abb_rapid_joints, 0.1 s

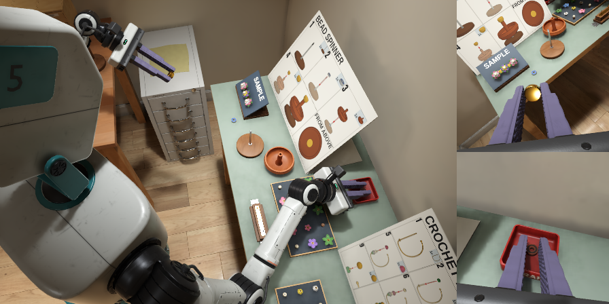R joints 17 15 -8 89 158 61 46, 633 -405 822, 71 -46 -54, -55 -84 0, 18. L joints 24 47 1 105 -89 87 129, 496 245 1004, 35 -71 -61, -93 -33 -15, 24. Torso joints 364. Base. Camera 73 -388 1813, 35 34 -87, 64 -76 -4
T_ROB_R: MoveAbsJ [17.0,15.0,-7.6,89.1,158.2,60.5,46.2], vmax, fine, tool0;
T_ROB_R: g_MoveTo 17.7;
T_ROB_L: MoveAbsJ [23.9,46.5,1.3,105.3,-89.1,86.8,129.2], vmax, fine, tool0;
T_ROB_L: g_MoveTo 23.8;
Set_torso [364.0];
Set_base [0.0,0.0,0.0];

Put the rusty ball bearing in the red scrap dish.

T_ROB_R: g_MoveTo 32.7;
T_ROB_L: g_MoveTo 0.0;
Set_base [-0.3,0.0,0.0];
